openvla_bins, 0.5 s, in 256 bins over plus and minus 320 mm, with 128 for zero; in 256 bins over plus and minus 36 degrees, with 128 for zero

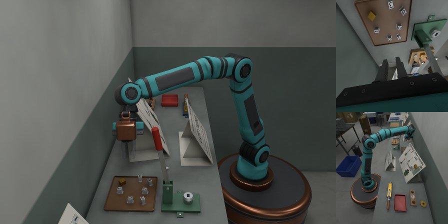R -143 158 1028, 3 100 -4, 100 -2 5, 22. Base. Camera 795, -1 -89 -45

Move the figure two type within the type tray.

142 170 135 98 82 96 51 128 128 128
